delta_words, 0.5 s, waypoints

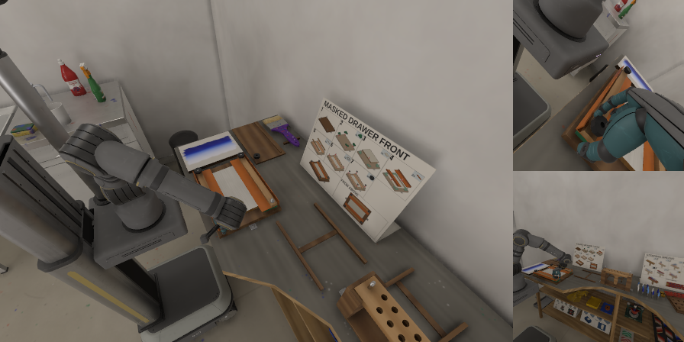R -148 639 400, 0 100 0, -50 0 87, 26, tips 13 14 104, 16 68 106, 6 37 63. Base. Camera 703, -4 71 71, 100 5 0

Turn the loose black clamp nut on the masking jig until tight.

R right 22 down 1 near 14 tipaway 0 close 2t499500500i496495499m500500500 B500500500
